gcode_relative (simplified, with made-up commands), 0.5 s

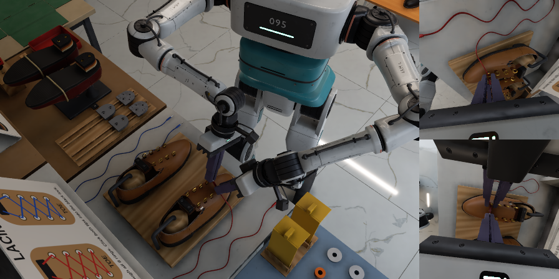R 515 -24 114, 36 -6 -93, 89 -26 36, 2. L 531 21 106, 12 -63 -77, 89 -27 36, 12. Base. Camera 967 264 1071, -48 -30 -82, -47 88 -4

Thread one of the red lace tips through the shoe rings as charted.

T1 G91 G1 X-6.8 Y-13.1 Z5.8 A13.9 B-4.8 C5.2 S0.0
T2 G91 G1 X-8.7 Y-19.6 Z7.7 A2.1 B-1.1 C0.8 S12.4
